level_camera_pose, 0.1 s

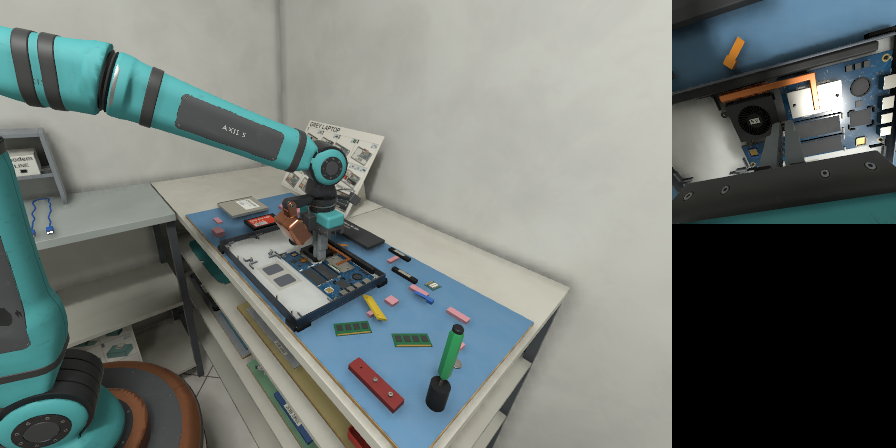R -19 386 636, 0 100 0, 63 0 -77, 5. Camera 431, 2 43 90, 100 -5 0
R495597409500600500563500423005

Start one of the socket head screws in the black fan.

R495597409500600500583500445020
